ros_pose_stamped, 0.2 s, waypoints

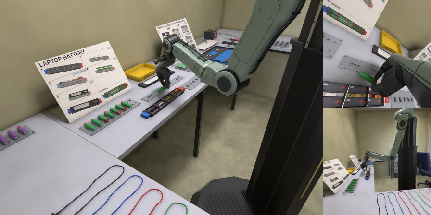R 329 -472 820, -19 13 -97, 35 -92 -19, 4, tips 19 40 148, 21 72 150, 8 54 76, -14 51 68. Base. Camera 509 555 1334, -13 -84 -54, -99 16 -2
pose: {position: {x: 0.3288, y: -0.4724, z: 0.8204}, orientation: {x: -0.976, y: -0.185, z: 0.084, w: 0.080}}
gripper: {position: 0.0036}
thumb: {thumb_x: 0.0192, thumb_y: 0.0401, thumb_z: 0.1483}
index: {index_x: 0.0213, index_y: 0.0718, index_z: 0.1496}
middle: {middle_x: 0.0084, middle_y: 0.0537, middle_z: 0.0757}
ring: {ring_x: -0.0136, ring_y: 0.0515, ring_z: 0.0678}
base: {forward: 0.0000, left: 0.0000, turn_left: 0.000}

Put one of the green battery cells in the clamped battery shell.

pose: {position: {x: 0.2942, y: -0.4879, z: 0.8195}, orientation: {x: -0.949, y: -0.285, z: 0.108, w: 0.082}}
gripper: {position: 0.0000}
thumb: {thumb_x: 0.0203, thumb_y: 0.0532, thumb_z: 0.1445}
index: {index_x: 0.0232, index_y: 0.0599, index_z: 0.1456}
middle: {middle_x: 0.0084, middle_y: 0.0537, middle_z: 0.0755}
ring: {ring_x: -0.0135, ring_y: 0.0506, ring_z: 0.0683}
